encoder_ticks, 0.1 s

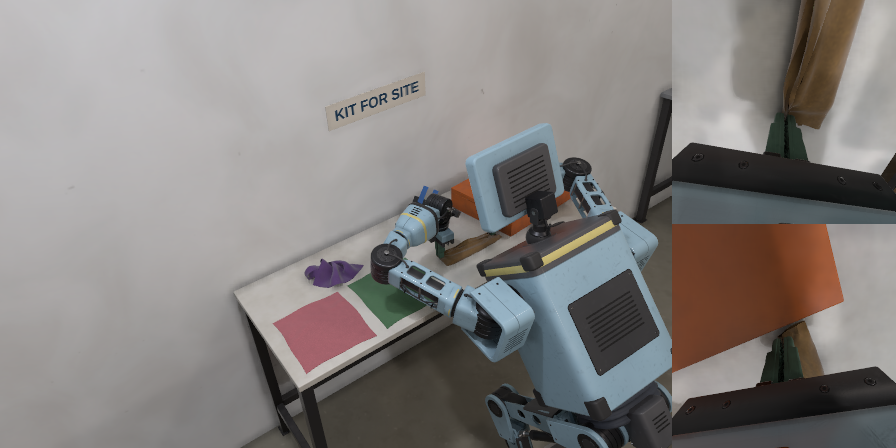R joints 141 33 -89 107 -78 98 -11, 494 -134 24, -1 -7 -100, -100 8 0, 3. L joints 140 29 -88 103 -79 94 -21, 507 95 23, 1 -2 -100, -99 10 -1, 3. Torso joints 218. Base. Camera -668 1016 1213, 75 -34 -56, -49 -86 -13
3652,2420,1038,3262,1161,3169,1926,3,3640,2374,1047,3218,1154,3119,1810,3,218,0,0,2048

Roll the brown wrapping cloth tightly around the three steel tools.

3652,2421,1038,3263,1161,3168,1927,6,3640,2373,1047,3217,1154,3119,1809,6,218,0,0,2048
